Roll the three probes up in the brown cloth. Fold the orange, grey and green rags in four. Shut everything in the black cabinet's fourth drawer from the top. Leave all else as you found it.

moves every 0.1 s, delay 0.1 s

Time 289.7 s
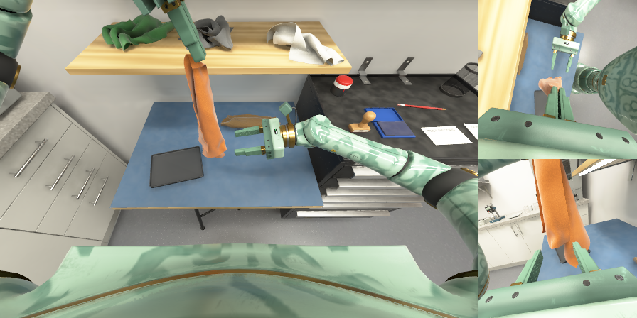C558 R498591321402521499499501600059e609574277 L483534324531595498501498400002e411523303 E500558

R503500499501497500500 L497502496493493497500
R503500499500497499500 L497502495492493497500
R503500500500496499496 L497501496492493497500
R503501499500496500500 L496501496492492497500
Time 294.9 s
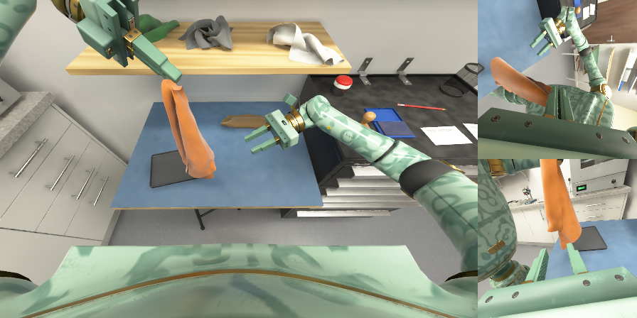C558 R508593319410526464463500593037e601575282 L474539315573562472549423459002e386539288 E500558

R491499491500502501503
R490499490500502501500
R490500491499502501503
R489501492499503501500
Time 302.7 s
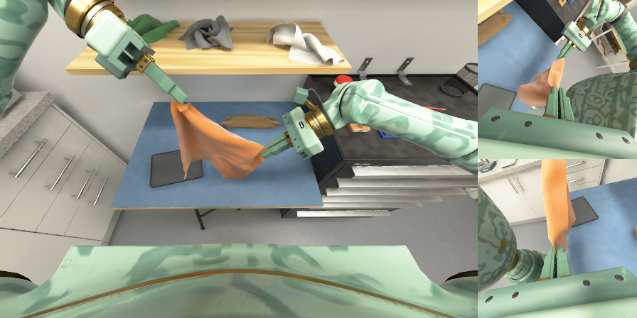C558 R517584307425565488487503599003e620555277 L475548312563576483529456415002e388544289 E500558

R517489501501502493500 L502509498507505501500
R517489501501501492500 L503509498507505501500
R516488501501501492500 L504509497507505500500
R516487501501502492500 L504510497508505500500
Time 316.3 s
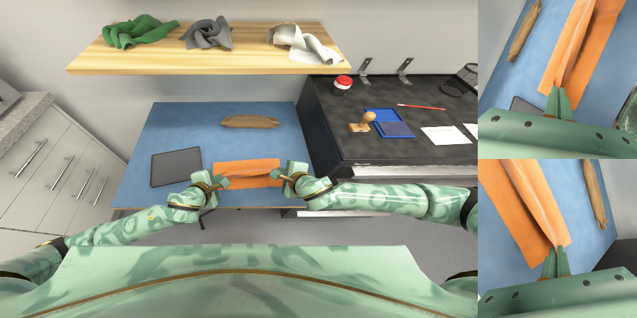C558 R539630318485572568514434573003e617574266 L483629311527568568526563427002e401600247 E500558

R500507496503500500500 L500508496503499500500
R500505497502500500500 L500506497
hold
L500501499
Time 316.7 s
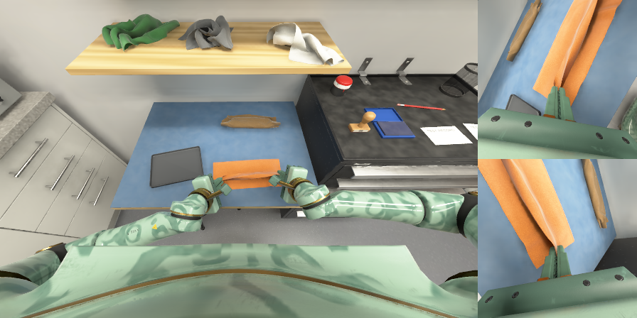C558 R539632316485569571515431571003e616577264 L483633309526566571527566429002e402600244 E500558

hold
hold
R500502501 L500499502
R500503503500500500524 L500499504501500500525
R500500502 L500497503
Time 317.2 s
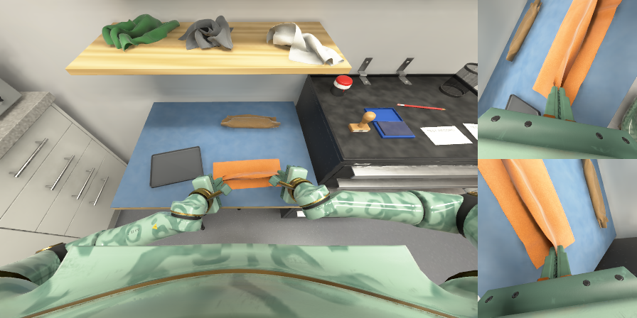C558 R540633317485569571515431571003e616577264 L483632310526566571526566429002e402600244 E500558

R500496499499500500525 L500496499500500500526
R500494495498500500500 L500495496498501501500
R500494493497499499503 L500495493497501502503
R501496491496499498500 L499495492496501502500
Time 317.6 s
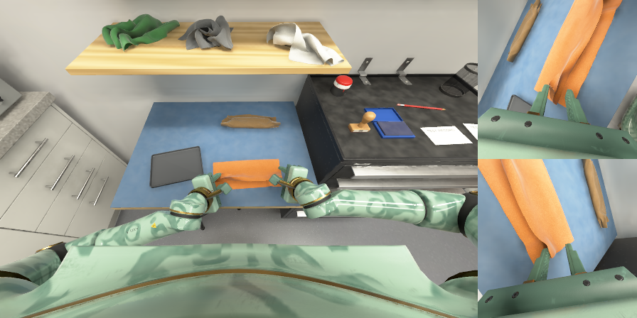C558 R540632316485570569514432572035e616576264 L483631309526567570525565428035e402600245 E500558

R501497489496499498503 L499496490495501502503
R501497489496499499500 L499497490496502503500
R501496490495500499500 L499497490496502503500
R501496493494501499500 L499496493495501502500
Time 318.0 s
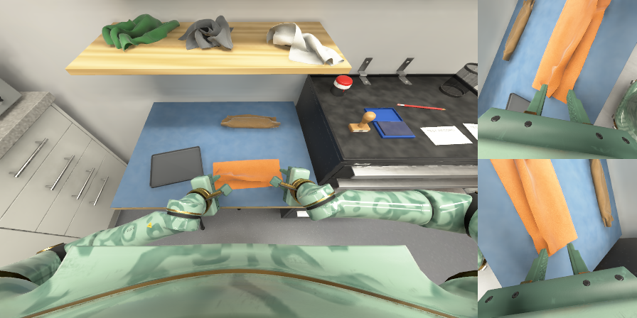C558 R540630312486575565512436576038e617575264 L483630305525572565521562424038e402601244 E500558

R500495496494501499500 L499496496493499502500
R500495497492503500500 L500495498492497501500
R500495497491505501503e497495510 L500494498490496500503
R500494498490506501500 L499494498489495500500
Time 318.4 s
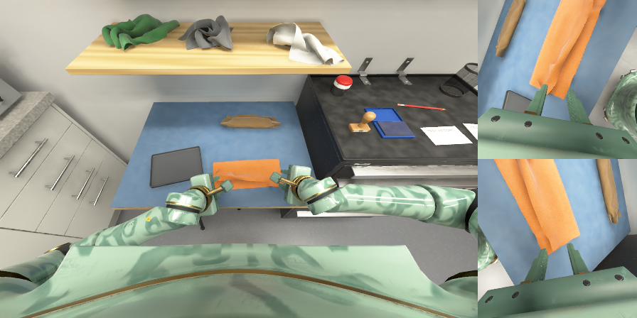C558 R540628310488581557514445582038e617574266 L482628303522579558522554419038e405602245 E500558

R500493498490506501500 L499494499489495501500
R500493498490506501500 L500493499490495501500
R501492499490506501500 L500493499490495501500
R500492499489506501500 L500492499489495500500
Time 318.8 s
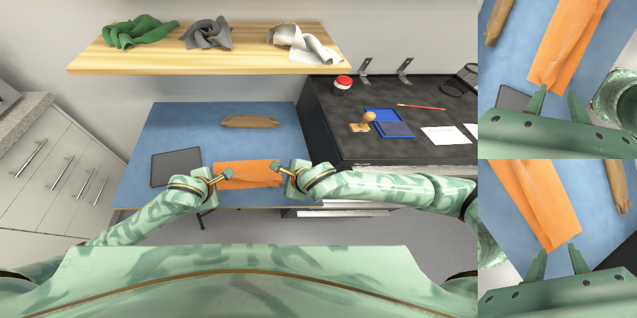C558 R540625309491589546523457588041e616572270 L482625303518587546528541413041e413605246 E500558

R500491499490506501500 L500492500489495500500
R500490499490506501500 L500491501489495501500
R500490499490506501500 L501491502490495501500
R499492500492505501500 L501492502492496501500e524502508
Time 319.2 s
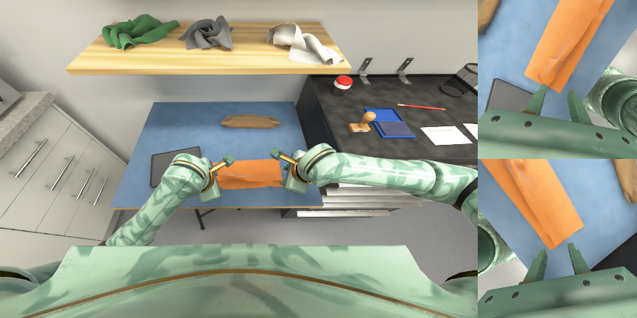C558 R540622308493594533532471590041e615569274 L482621303515593533534526410041e424609247 E500558

R499494500494504500500 L501494502494497501500e514500510
R499496500 L500496501497498500500
R500498500499500500500
hold
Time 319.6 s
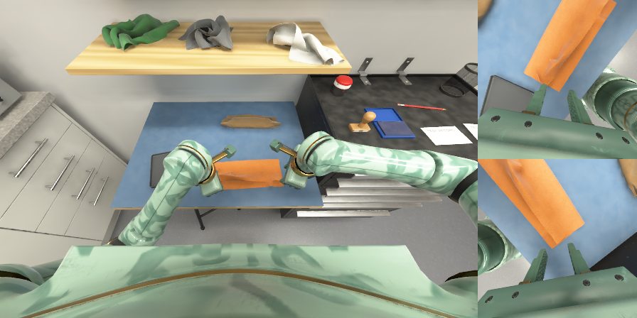C558 R540619309494596526536478591041e613567277 L482619304514596526538520409041e432609249 E500558

hold
L500500500
hold
Le490497509
Le473489524
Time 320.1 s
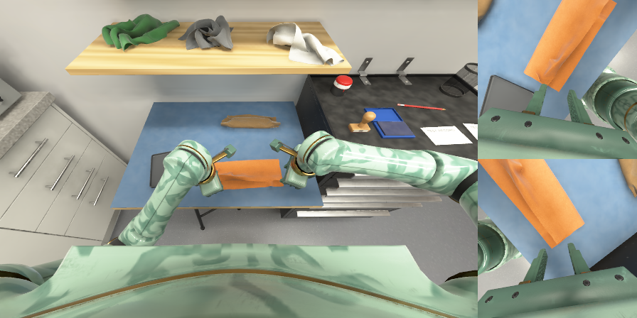C558 R540619309493596526536478591041e614567277 L482619304514596526538520409041e432609250 E500558

L500500500e462481535
Le461475538
Le465471537
L500499499e469468537
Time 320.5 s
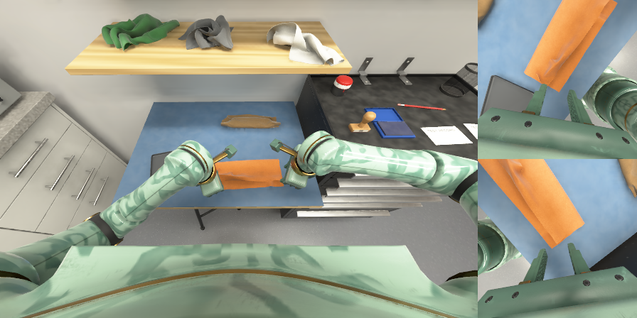C558 R540619309493596526536478591041e614567277 L483619304513595527538520410041e419602262 E500558

Le474466535
Le478463534
Le483462532
L500500499499501500500e487461530
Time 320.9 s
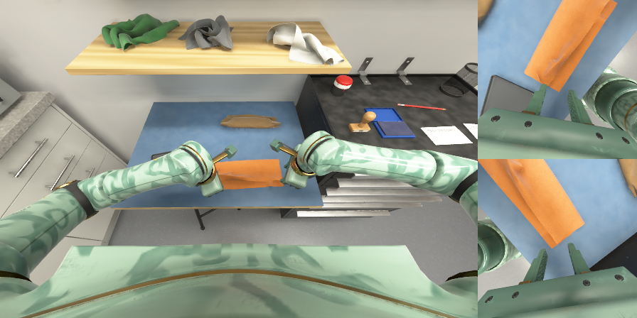C558 R540619309493596526536478591041e614567277 L482619304513595527538521410041e408588277 E500558

Le490460528
Le493459526
Le497458525
Le500465520
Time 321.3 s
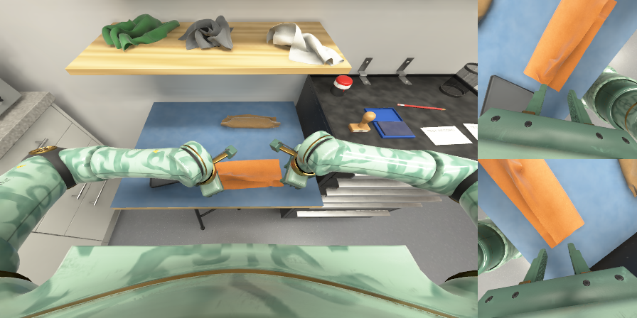C558 R540619309493596526536478591041e614567277 L482620304513595527538520410041e404572289 E500558

hold
hold
hold
R499501500499498500497 L499500501499502501500
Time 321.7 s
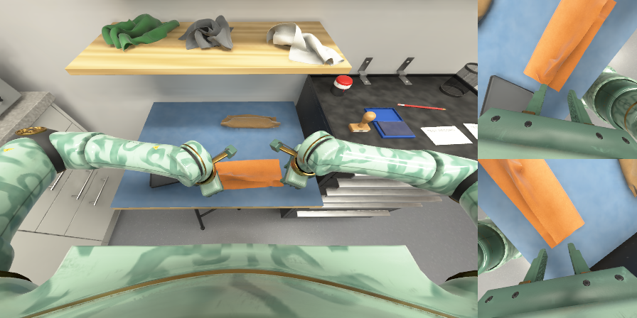C558 R540619309493596526536478591041e614567277 L482619304513596526538520409041e404563294 E500558

R499503501497496499496 L499501503497504502500
R498504502495494498500 L499503506495507503500
R497505502494492497500 L498504507494509504500
R496506503494491497500 L498503507494510505500
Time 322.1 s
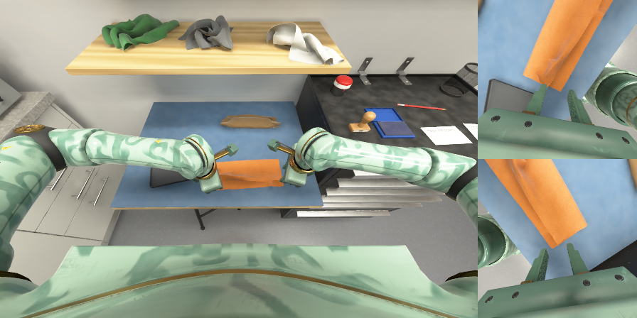C558 R539621309494598520529482594037e613567278 L482620305512597520530516406041e404562294 E500558

R496506503494490497496 L498503507494510505500
R497506503493490497500 L498503508494510505500
R497506503493490496500 L497504508494510505503
R497505503494491497500 L497504508493510505500
